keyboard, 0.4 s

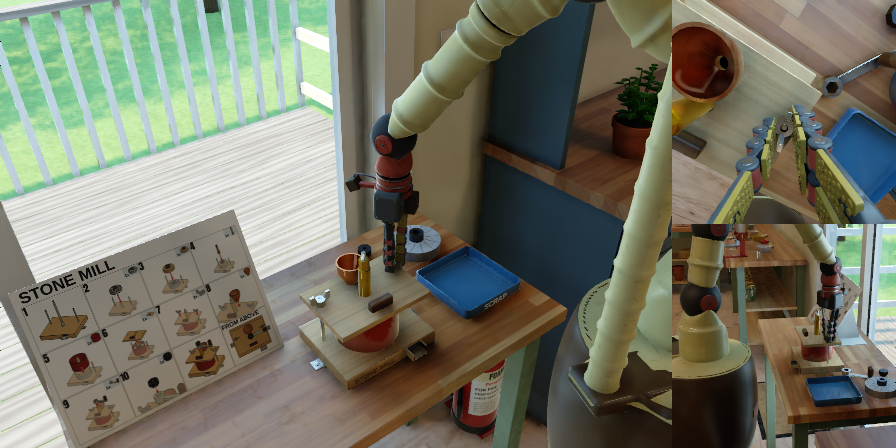R 76 741 948, -1 100 0, 36 0 93, 17. Camera 892, -3 56 83, 100 5 0

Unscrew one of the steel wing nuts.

> q30 x8
